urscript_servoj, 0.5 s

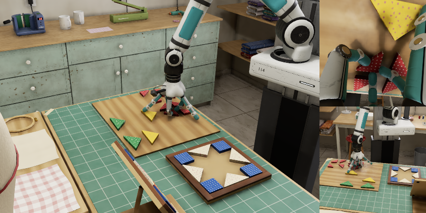R joints 44 39 117 0 23 106, 385 -313 17, 0 0 -100, -86 -50 0, 25, tips 0 -21 133, 111 -36 131, 13 17 134, -12 16 133, -112 -37 130. Torso joints 767. Base. Camera 1314 585 727, -61 -64 -47, -73 69 1
servoj([0.7665, 0.6829, 2.0483, -0.0003, 0.4076, 1.8495])
rq_move(214)
set_thumb([0.000, -0.021, 0.133])
set_index([0.111, -0.036, 0.131])
set_middle([0.013, 0.017, 0.134])
set_ring([-0.012, 0.016, 0.133])
set_little([-0.112, -0.037, 0.130])
set_torso([0.767])
set_base([0.000, 0.000, 0.0000])

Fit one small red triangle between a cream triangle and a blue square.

servoj([0.7136, 0.5826, 2.0809, -0.0002, 0.4782, 1.9019])
rq_move(238)
set_thumb([0.000, -0.018, 0.132])
set_index([0.107, -0.035, 0.134])
set_middle([0.011, 0.014, 0.132])
set_ring([-0.011, 0.015, 0.132])
set_little([-0.104, -0.034, 0.136])
